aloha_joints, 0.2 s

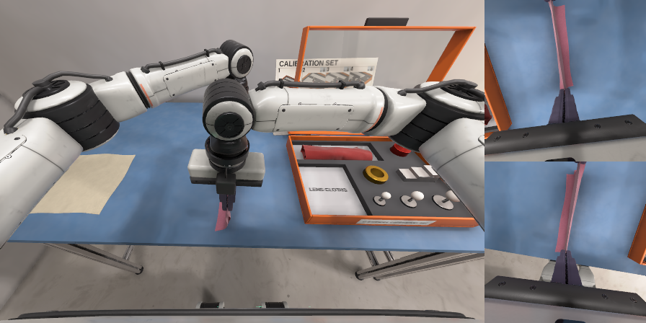R joints 91 11 -85 108 92 -91 99, 339 36 101, 0 7 -100, -2 -100 -7, 2. L joints 91 5 -86 61 87 -98 -126, 547 32 101, 0 7 -100, 2 100 7, 2. Torso joints 343. Base. Head 0 48. Camera 149 0 470, 67 0 -74, 0 -100 0
[1.594, 0.090, -1.497, 1.059, 1.513, -1.703, -2.195, 0.01, 1.590, 0.190, -1.485, 1.892, 1.606, -1.585, 1.722, 0.01, 0.343, 0.000, 0.000, 0.000, -0.001, 0.836]

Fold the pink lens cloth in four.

[1.604, 0.186, -1.463, 1.137, 1.531, -1.714, -2.210, 0.00, 1.623, 0.084, -1.471, 1.789, 1.637, -1.622, 1.728, 0.00, 0.343, 0.000, 0.000, 0.000, -0.001, 0.836]
